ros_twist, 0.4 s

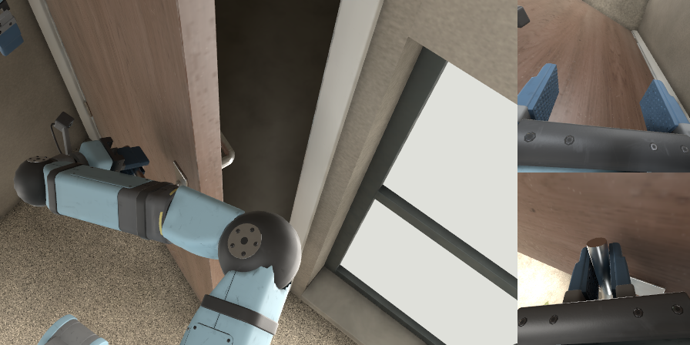R 503 147 1017, 81 -30 -50, 49 -9 86, 16. L 481 405 1198, 0 0 -100, 0 100 0, 94. Camera 245 -287 1991, 35 24 -91, 62 -78 4

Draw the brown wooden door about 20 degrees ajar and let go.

right_twist: {linear: {x: -0.007, y: 0.002, z: 0.002}, angular: {x: 0.01, y: -0.01, z: -0.01}}
right_gripper: {position: 0.000}
left_twist: {linear: {x: 0.000, y: 0.000, z: 0.000}, angular: {x: 0.00, y: 0.00, z: 0.00}}
left_gripper: {position: 0.094}
